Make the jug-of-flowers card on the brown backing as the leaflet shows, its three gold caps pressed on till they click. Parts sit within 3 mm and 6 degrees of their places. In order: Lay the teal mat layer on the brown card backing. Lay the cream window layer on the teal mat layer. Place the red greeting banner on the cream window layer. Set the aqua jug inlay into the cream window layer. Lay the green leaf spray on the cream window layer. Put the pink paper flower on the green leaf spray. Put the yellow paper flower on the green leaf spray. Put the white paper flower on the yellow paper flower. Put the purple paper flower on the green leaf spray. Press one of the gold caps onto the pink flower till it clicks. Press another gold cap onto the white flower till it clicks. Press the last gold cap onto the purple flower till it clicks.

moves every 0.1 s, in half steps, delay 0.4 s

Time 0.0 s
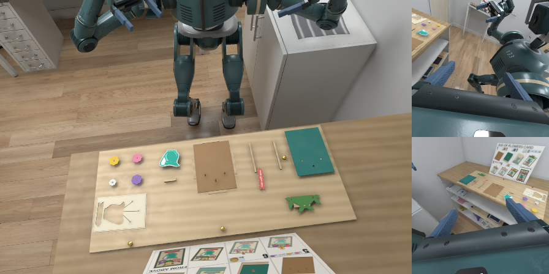C560 R443642442564539433434483427110e365682475 L548644464408538495488485598110e617688500

hold
B503500501
B513501505
B525502509
B537503513
B547504517
B555505520
B561506522
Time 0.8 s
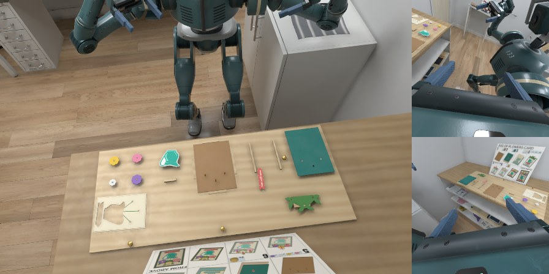C560 R444642438564539434434483426110e366682472 L549644462408538494487485598110e617688498

B564506523
B563506523
B560506522
B556506520
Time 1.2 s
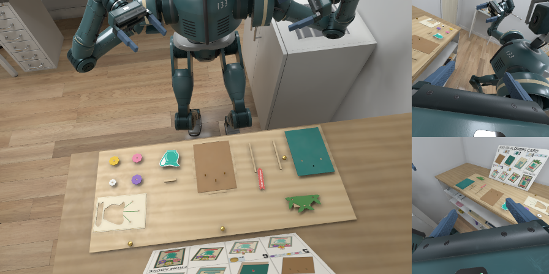C560 R451642414568539437438483423110e370682446 L554644443408538489482485597110e620688485

B549505518
B539504515
B528502511
B516501506
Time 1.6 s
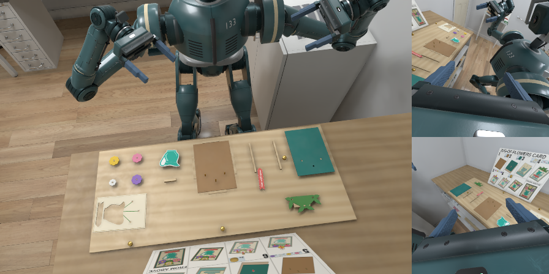C560 R461642384572539442444483419110e379682411 L563644420409538483476485596110e625688467

hold
hold
hold
hold
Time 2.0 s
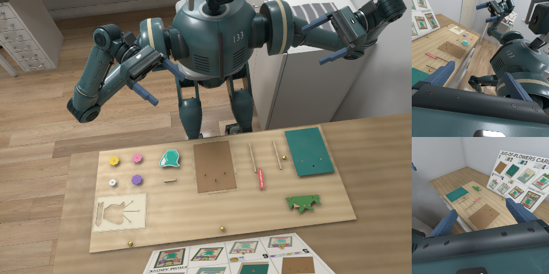C560 R468642368574539445447483417110e386682388 L568644408410538480472485595110e629688455

hold
hold
R509492484507504502460 L503508492507496495460
R524486467512508504460 L509518484513490489460
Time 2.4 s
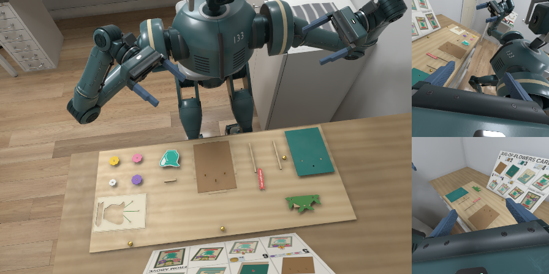C560 R468642368574539445447483417110e386682386 L568644408410538479472485595110e630688455

R544488459519512506460e538440447 L516528475518484485460
R565496458524514506460 L521536466521480483460
R589508459524516508460 L526542460523478481460
R604520465523516509460 L526546456523476481460
R611532472522518507460 L526548456521476481460
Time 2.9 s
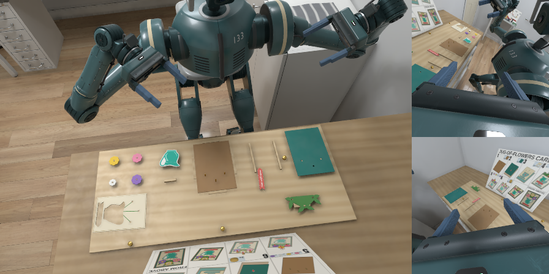C560 R471640364572542445445486418096e387677384 L569646406412543478468482593096e630686456

R614544480522518507460 L526548456519474482460
R614554491522518507460e600466466 L526546456519474482460
R608560497522520507460e593470475 L528548455519472482460
R598566505520520507467e597490480 L528548455516472481467
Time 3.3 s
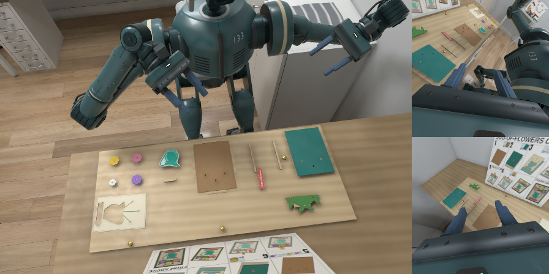C560 R489642355563556446437497423060e404665368 L574655398423558473450473583060e632680459

R590572513521520509500e594488488 L526548456516472481500
R581574516521522509500e581484495 L526546456514470482500
R571570518520522507500e577496499 L526546456513470482500
R563572519520522507500e578510502 L526548456511470483500
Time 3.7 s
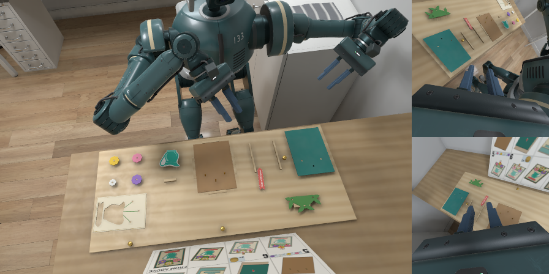C560 R513653352551568448426505433024e426658360 L580665388438572469432470567024e633672461

R557572521518522508500e569502506 L526548456511470483500
R549568522516522509500e564492510 L526550456511468483500
R546566519516522509500e560502511 L525550458509468484500
R553564510516522509500e570514516 L524552461506468483500
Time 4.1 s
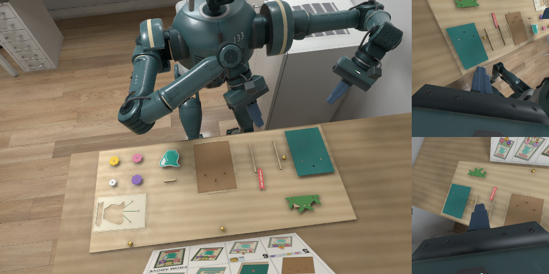C560 R529667354539578451417507445000e445655358 L585675379454582467417473549000e633659462

R563562502515524511500e577520522 L521556464506466483500
R557560498513524512500e576512526 L515552473504466483500
R542558499512524510500e559500525 L510548481502468484500
R523544500509520507500e541498518 L505536490501474487500
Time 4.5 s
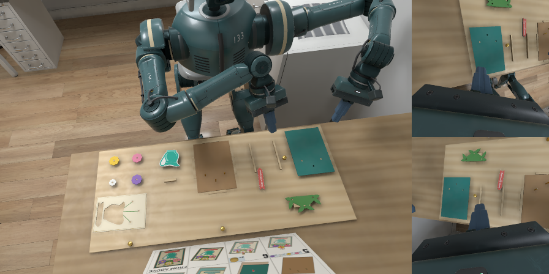C560 R543684359524587457407508464000e460655360 L591687369475591466404483524000e631642458

R510530498507516506500 L501524497500480489500
R502520499 L500512500500488494500
R500510500503502501500 L500506500
hold
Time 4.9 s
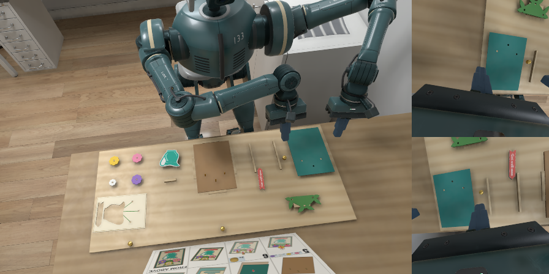C560 R554698358509593463402502482000e476658365 L595699363495594466400495499000e626630449

hold
R500500500 L500500500
hold
hold
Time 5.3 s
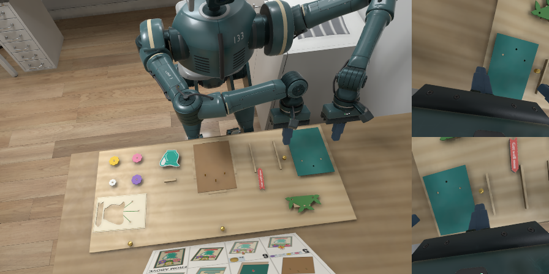C560 R555702358503594466401500490000e479659367 L595702362503594466401500490000e624625445

L503500501
L508498503500498500500e505510507
L517496506499494498500e509514514
L528492511499492498500e511518524
L536492516499490498500e515524533
L545494522497488499500
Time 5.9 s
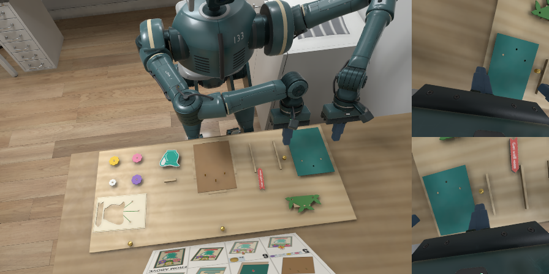C560 R555702358503594466401500490000e479659367 L595703362503594466401500490000e624626445

L548494525498488501500
L544498526500488500500e520556542
L540504526501488502500e521568537
L531512525501490502500e518578531
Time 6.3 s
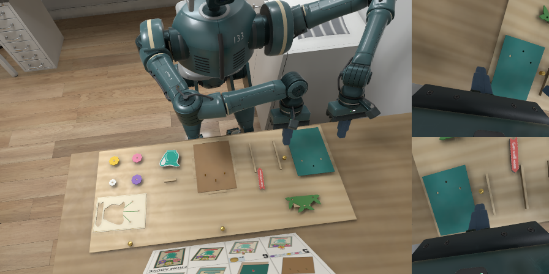C560 R555703358503594466401500490000e479659367 L601701365506594465401501484000e626630450

L520514520501492504500e514580520
L507518512502496506500e510586505
L494518502502500506500e507586495
L483518496501504504500e504588481
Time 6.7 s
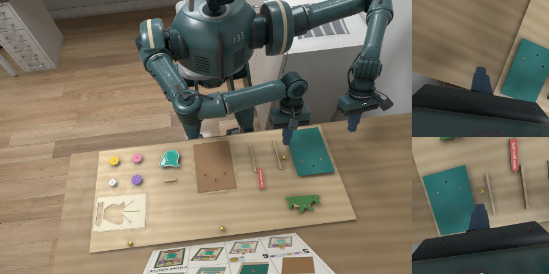C560 R555702358503594466401500490000e479659367 L609700369509593465403500476000e631642460

L472514489503506501500e500580466
L462508480503510501500e496570450
R500500500 L458502475502512499500e492564445
L458496475499512498500e489550444
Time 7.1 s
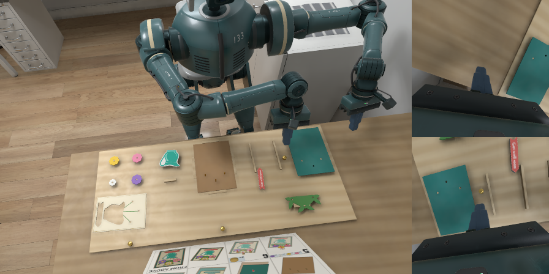C560 R555702358503594466401500490000e479659367 L612704372506594466404496472000e633661462

L460492474499512498500e488538445
L463490476500512496500e489528449
L466488479500510496500
L473490485499508496500
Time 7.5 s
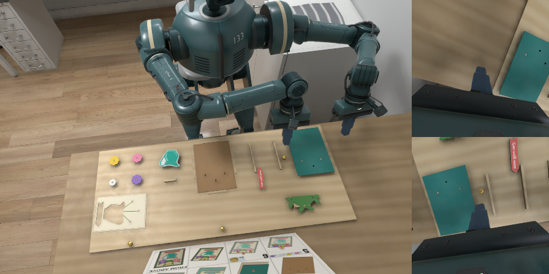C560 R555702358503594466401500490000e479659367 L605706369503594467402496479000e632677452

L483492489499506498500
hold
L497498499
hold
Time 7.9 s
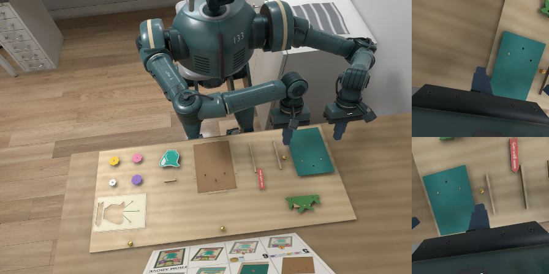C560 R555703358503594466401500490000e479659367 L597704364503594466401499487000e630684440

hold
R501508497 L496508501499500498500
R500514496498500501500 L491516505499500496500
R501522497 L491522505
R502524499498500501500 L494524502
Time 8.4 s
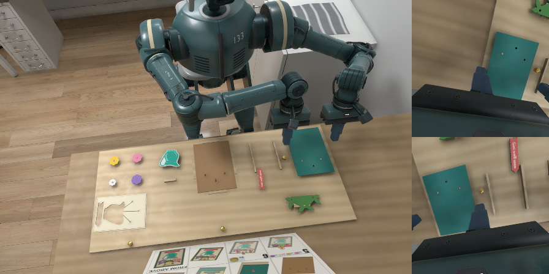C560 R555703358503594466401500490000e479659367 L595703362503594466401499490000e629685437

R500524500 L498524501
R500520500 L500522500
R504514499 L496514501
R506506500 L493506498
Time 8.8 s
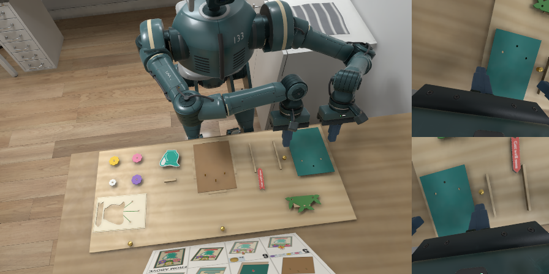C560 R555705358503594465401499490000e480660367 L593705363505594465401501490000e629685438

R511502502 L489502498
R513500501 L487500499
R513500501 L487500499
R514500503 L484500498
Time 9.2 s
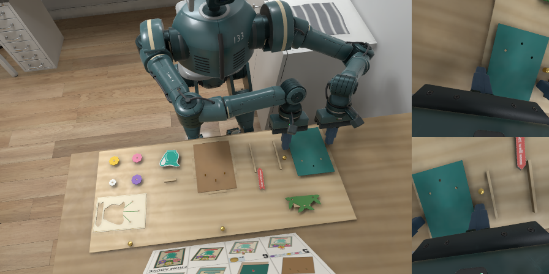C560 R556710357503594465401499490000e480662367 L593710363504594465401501490000e629686440

R514500503
L485502499499502503500
hold
R513500506
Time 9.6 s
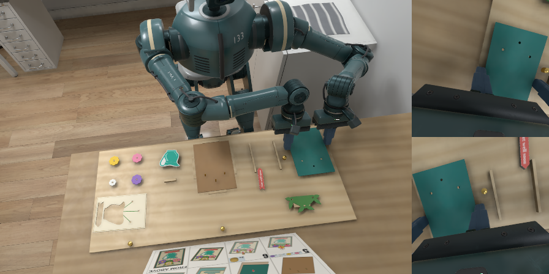C560 R557710357502594465401498490000e482662368 L591710363506594466401502489000e628687438

R513498506 L484500498
R513490506 L484490498
R513478506 L485480499
R513468506 L483470500
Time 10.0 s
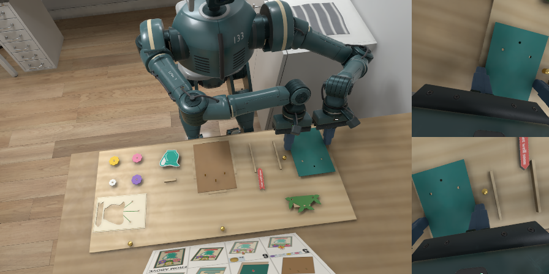C560 R558710357500593465401497491000e483662369 L591710363508594466401504488000e628688437

R508462505 L480464499e500486483
R494456507 L465458498e500476472
R476454505 L446456499e498468460
R450464504e443466475 L420468498e490470446
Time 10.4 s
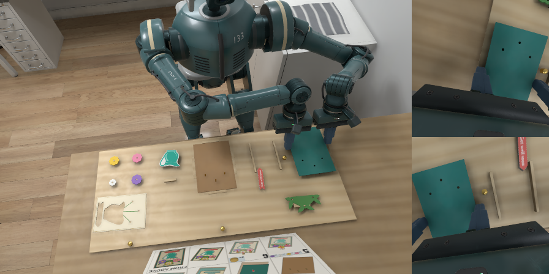C560 R557708357500593464400497491000e483661369 L591708363508594466401504488000e628687436

R429480506e424470469 L400484497e481470434
R421492507 L390494499e478470431
R419496507 L390498499e474464431
R419498505 L390498499e466460427
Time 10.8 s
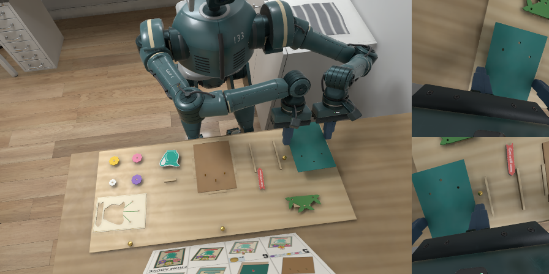C560 R553700357500593464400496491000e479657367 L587699363508594466401504487000e628682431

R419498505e411488487 L389498500e460452428
R419498505e410476494 L389500500500504504500e453446426
R420496505e408484499 L389498502e447444428
R420498505 L389498500e438444432
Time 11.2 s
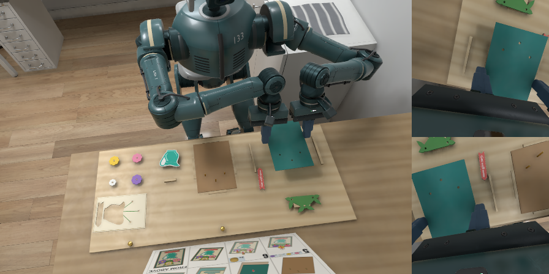C560 R535697357500593464401497491000e461653361 L568697363508594466401504487000e623675417

R420498505 L390500499e428454435
R420496505 L390500499
R420496503 L389500502e414472443
R420498503 L389500502e415466451
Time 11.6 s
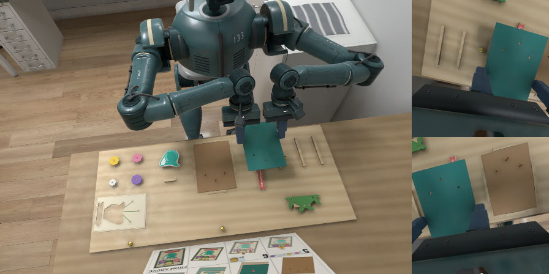C560 R514698358500593464400497491000e441650359 L548697363508594466401504488000e613663401

R422502504 L391502501e415476457
R438516505 L406516501
R456528504 L425528501
R482532503 L451532500
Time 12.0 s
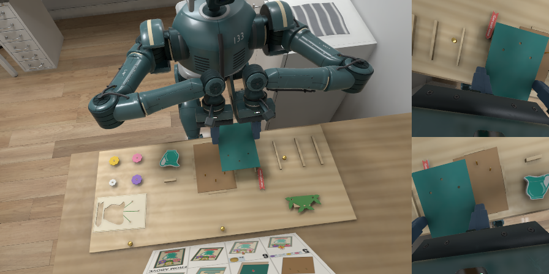C560 R494697358500594465400497491000e420652362 L528698363508594467401504488000e597655388

R501526504 L470528501
R512516504 L481516501
R514506503 L483506500
hold
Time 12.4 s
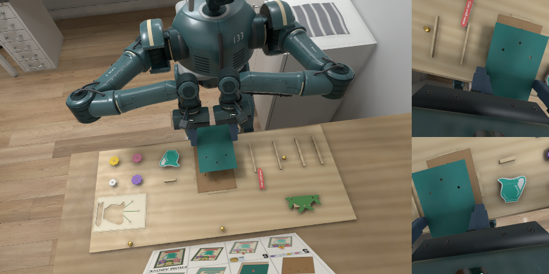C560 R478701358500594465400497491000e403655369 L512701363508594467401505488000e582653381

hold
hold
R517500489 L484498487
R518500474 L487500473
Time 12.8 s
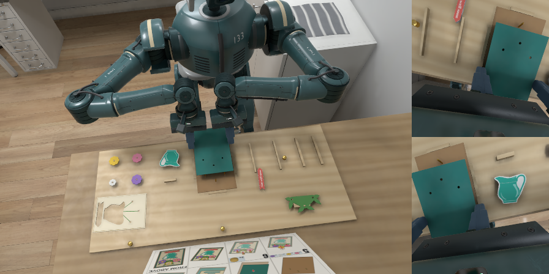C560 R476705358500594465400496491000e401658370 L510705363508594467401504488000e580655380

R519500467500496496500 L488502464
R521498464 L489502459497502510500
R519500467 L488502464
R519500476 L487504473
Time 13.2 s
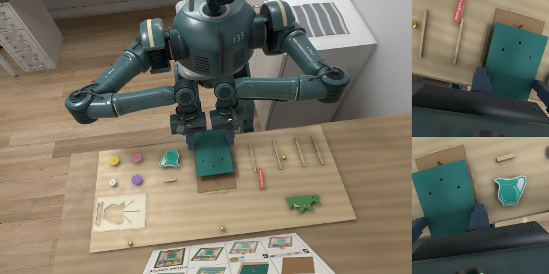C560 R476705356500594465400496491000e401658370 L510705362508594467401504488000e580655380

R518500485 L485502482
R517500494 L485500489
R516502498500498496500 L483500496
R516504502 L485502499
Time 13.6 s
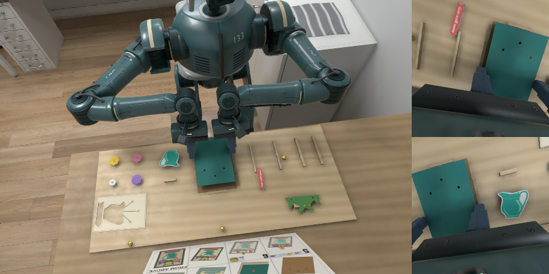C560 R477706349499594465401495491000e402659370 L511706354507594467401503488000e581656381

R517506504 L483506500
R517508504 L483510500
R516510502 L483510500
R517510504502496493500 L483510500
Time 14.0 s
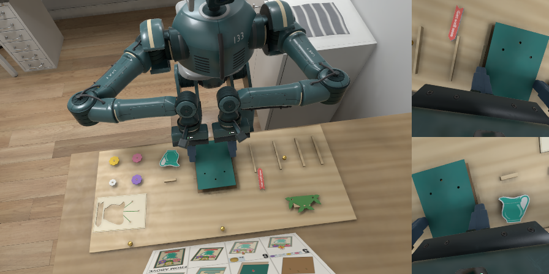C560 R477706346498594465401495491000e403659369 L511707352507594467401503488000e581657381

R515510505 L483508500
R515510505 L483508500
R516508502 L483506500
R516504502
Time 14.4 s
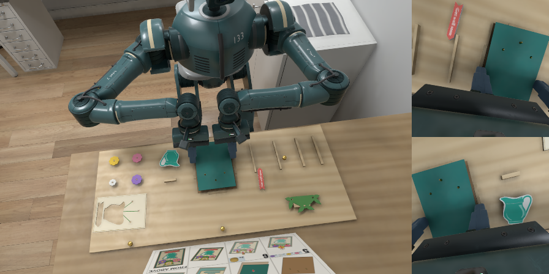C560 R477708346498594465401494491000e403660369 L511709352507594467401503488000e581658381

L483504500498504507500
hold
hold
R510504503 L489506500
